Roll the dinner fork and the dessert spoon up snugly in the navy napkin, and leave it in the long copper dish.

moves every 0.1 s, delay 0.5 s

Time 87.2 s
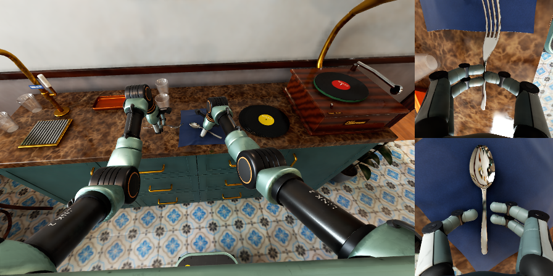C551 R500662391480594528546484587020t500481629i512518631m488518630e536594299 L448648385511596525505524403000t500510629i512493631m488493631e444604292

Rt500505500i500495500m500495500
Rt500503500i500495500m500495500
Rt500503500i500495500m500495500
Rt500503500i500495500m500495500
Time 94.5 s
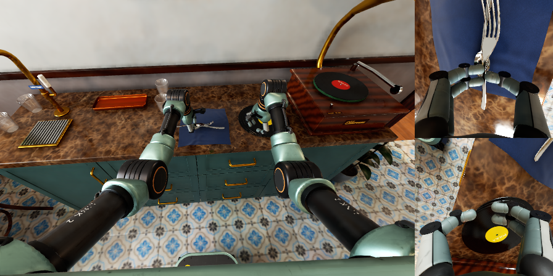C551 R557647381496599511445489583024t500479629i512520630m488520630e562605297 L485652392515593533507532406000t500510629i512493631m488493631e463598294

hold
R498499499
R499499499
hold
hold
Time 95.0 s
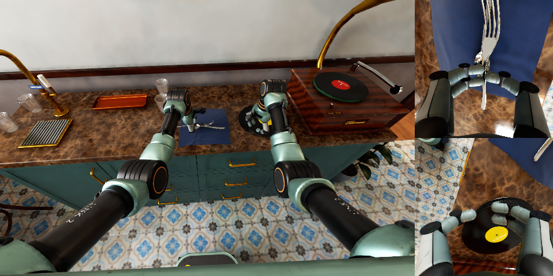C551 R557647381496599511445489583024t500479629i512520630m488520630e562605297 L485652392515593533507532406000t500510629i512493631m488493631e463598294

L509506498500501501500
L518514498500502502500
L519516497501502502500
L512513498
L506511497500500501500
L502507498500500501500
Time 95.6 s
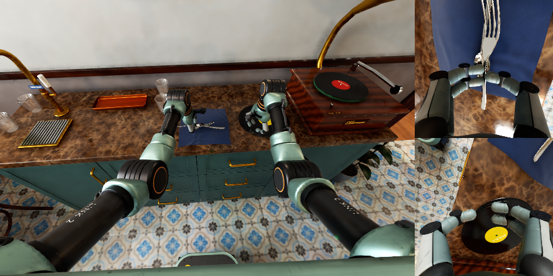C551 R557647382496599511445489583024t500479629i512520630m488520630e561604297 L485652392515593533507532406000t500510629i512493631m488493631e463598294

L500503498
L499500498
hold
hold
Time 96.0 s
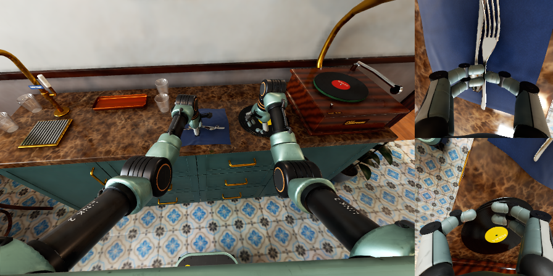C551 R557647382496599511445489583024t500479629i512520630m488520630e561604297 L492659392514593533504533406000t500510629i512493631m488493631e465594295

hold
hold
L498498497
hold
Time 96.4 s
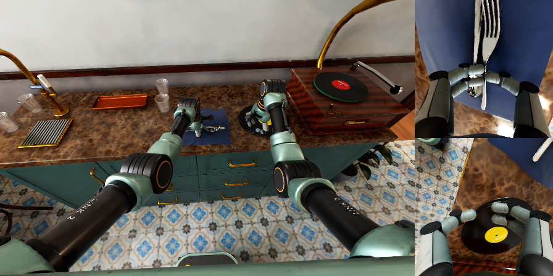C551 R557647382496599511445489583024t500479629i512520630m488520630e561604297 L492661392513593533503533406000t500510629i512493631m488493631e466594296

hold
hold
Lt500498500i500505497m500505496
Lt500501500i500501500m500501500
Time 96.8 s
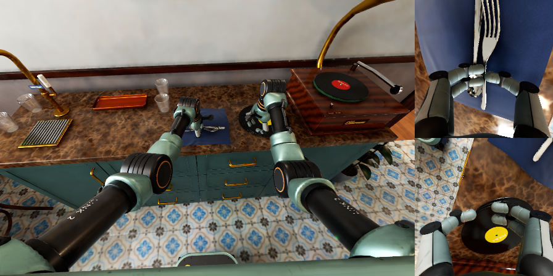C551 R557647382496599511445489583024t500479629i512520630m488520630e561604297 L492661392513594533503533406000t500510629i512493631m488493631e466594295

Lt500502500i500498500m500498500
Lt500503500i500497500m500497500
L499499498t500505500i500492500m500493500
Lt500508501i500489500m500489500
Lt500507500
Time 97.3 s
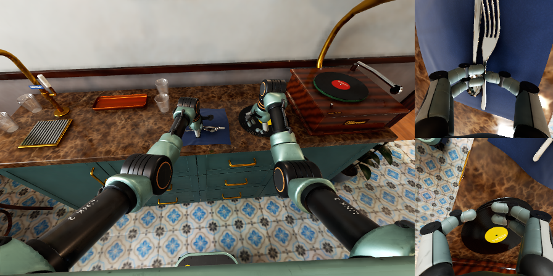C551 R557647382496599511445489583024t500479629i512520630m488520630e561604297 L492661392513594533503533406001t500510629i512493631m488493631e466594295

Lt500504500
hold
hold
Li500500499
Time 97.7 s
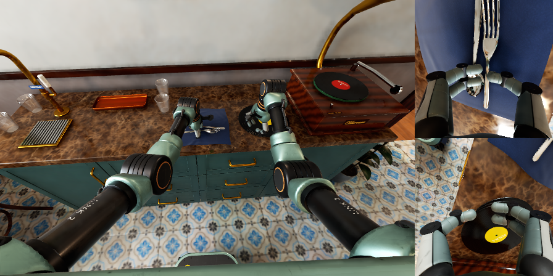C551 R557647382496599511445489583024t500479629i512520630m488520630e561604297 L492661392513593533503533406010t500515629i512488631m488488631e466594295

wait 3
L498493496499501499500
L496488494
L492483493498502499500
L488481491497504500500
L480479492495507502500
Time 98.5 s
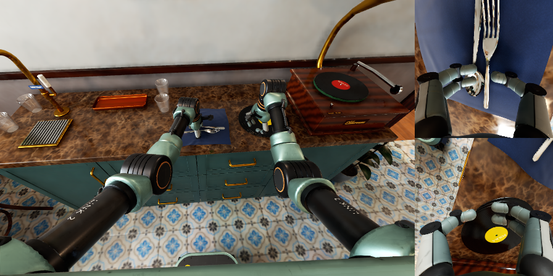C551 R557647382496599511445489583024t500479629i512520630m488520630e561604297 L492661392513593533503533406022t500520630i512481630m488481631e466594295

L473480493493509504500
L473483495493510505500
L477486495494509505500
L486491496
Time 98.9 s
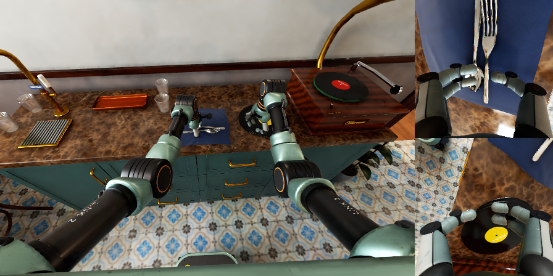C551 R557647382496599511445489583024t500479629i512520630m488520630e561604297 L490657390515594531502531405022t500520630i512481630m488481631e465597294

hold
hold
hold
L500499498
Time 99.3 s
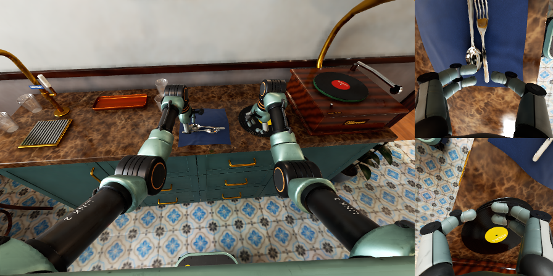C551 R557647382496599511445489583024t500479629i512520630m488520630e561604297 L481650388513597522489523403022t500520630i512481630m488480631e461596296

hold
Lt500502503i500498503m500498502
Lt500513511i500487511m500487510
Lt500531517i500467517m500467517
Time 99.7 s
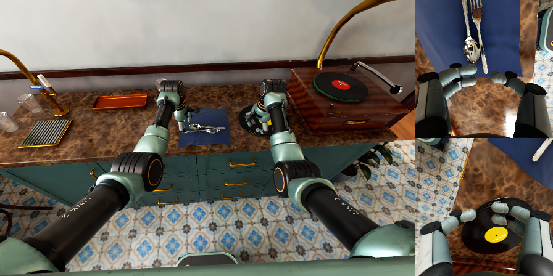C551 R557647382496599511445489583024t500479629i512520630m488520630e561604297 L477648387512598518485520403022t500520630i512481630m488480631e459594297

Lt500544513i500458513m500458513
Lt500539505i500463505m500464505
Lt500524499i500479500
Lt500512497i500487498m500487498
hold
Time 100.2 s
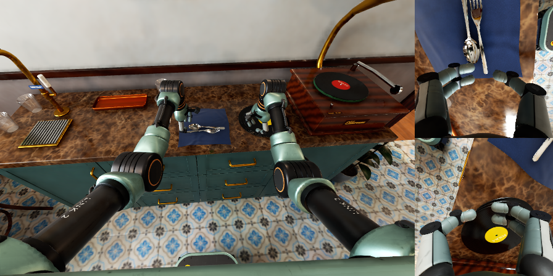C551 R557647382496599511445489583024t500479629i512520630m488520630e561604297 L478648387511598518485520403050t500534641i512467642m488466642e460595297

Lt500502499
Lt500501500
Rt500497503i500503503m500503503
Rt500488511i500515512m500515512
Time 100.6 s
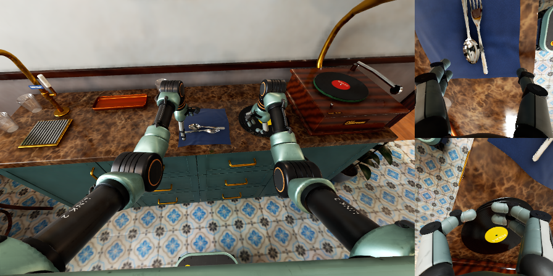C551 R557647382496599511445489583024t500479629i512520630m488520630e561604297 L478648387512598518485520403126t500573646i512430647m488430647e460595297

Rt500469517i500535517m500535517
Rt500455513i500544513m500544513
Ri500537504m500537504
Rt500480500
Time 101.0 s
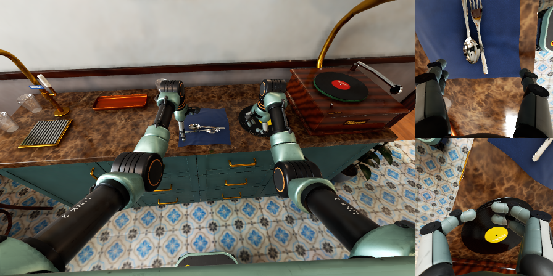C551 R557647382496599511445489583024t500479630i512520631m488520630e561604297 L478648387512598518485520403126t500575645i512426646m488426646e460595297

Rt500489498i500509498m500509498
Rt500494498
Rt500498499i500501500m500500499 Lt500499500i500501500m500501500
R496499498500499500500t500509500i500491500m500491500 L499499497499503501500t500490500i500510500m500510500
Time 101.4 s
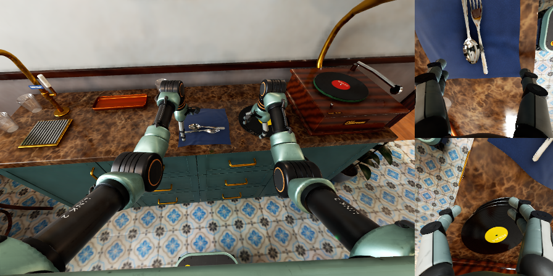C551 R557647382496599511445489583102t500441648i512560649m488560649e561604297 L478648387512598518485520403126t500575645i512426646m488426646e460595297

R492499497499498500500t500512500i500488500m500488500 L498500494499506502500t500488500i500512500m500512500
R487500497499497499500t500511499i500490499m500488500 L498500492499508502500t500489500i500511500m500511500
R485500497499496499500t500508499i500490499m500489499 L498500492499509502500t500492500i500511500m500511500
R483500496499495499500t500506500i500489500m500489500 L498500492499509502500t500494500i500511500m500511500
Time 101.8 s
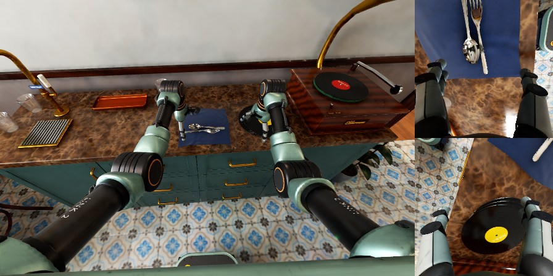C551 R557647382496599511445489583126t500426646i512573647m488573647e561604297 L478648387512598518485520403126t500575645i512426646m488426646e460595297

R482500496499494500500t500505500i500488500m500488500 L498500492498509502500t500494500i500511500m500511500
R482501496499494500500t500506500i500488500m500488500 L498500492498509502500t500494500i500511500m500511500
R481501496499495499500t500507500i500488500m500488500 L498499493499509502500t500493500i500511500m500511500
R481501496499495499500t500508500i500488500m500488500 L498500492499508502500t500492500i500512500m500511500
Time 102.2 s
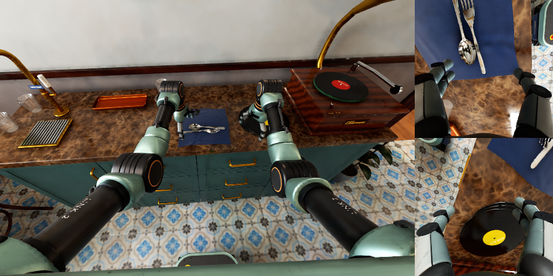C551 R553647381496599509443490581105t500438646i512561647m488560647e559604297 L477648385511598516476518405106t500562646i512439647m488439647e460595297

R480501496499494500500t500509500i500488500m500488500 L499500492499508502500t500492500i500512500m500512500
R481501496499494500500t500509500i500488500m500488500 L499501492498509502500t500491500i500512500m500512500
R481501496499495499500t500509500i500488500m500488500 L499501492498509502500t500491500i500512500m500512500
R482501496499495499500t500509500i500490500m500495500 L498500492499509502500t500491500i500511500m500511500
